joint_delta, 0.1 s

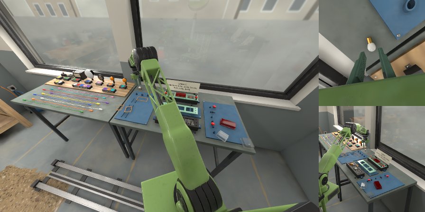R joints -7 57 60 -3 70 155, 1063 106 858, -11 -7 -99, -54 84 0, 33. Torso joints 546. Base. Head -16 42. Camera 20 172 1474, 71 -20 -67, -28 -96 0

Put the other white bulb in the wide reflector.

R500501506499493496500 B500500500
